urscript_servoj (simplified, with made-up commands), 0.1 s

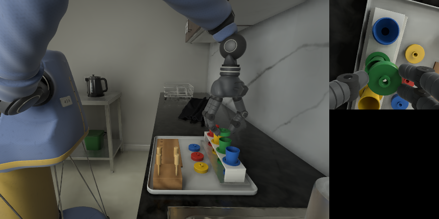R joints 134 37 -131 99 -74 32 -40, 780 -312 1008, -1 0 -100, -100 -7 1, 39, tips 0 -33 176, 15 29 178, -15 29 178. Torso joints 529. Base. Camera 525 -838 1219, 9 96 -26, 100 -9 1
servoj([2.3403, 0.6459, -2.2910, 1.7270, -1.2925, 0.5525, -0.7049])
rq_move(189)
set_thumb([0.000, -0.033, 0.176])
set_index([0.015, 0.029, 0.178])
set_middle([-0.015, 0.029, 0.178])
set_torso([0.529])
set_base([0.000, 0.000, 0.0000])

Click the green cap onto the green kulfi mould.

servoj([2.3229, 0.6214, -2.2854, 1.7076, -1.2726, 0.5511, -0.7507])
rq_move(214)
set_thumb([0.000, -0.021, 0.173])
set_index([0.015, 0.021, 0.175])
set_middle([-0.015, 0.020, 0.176])
set_torso([0.530])
set_base([0.000, 0.000, 0.0002])
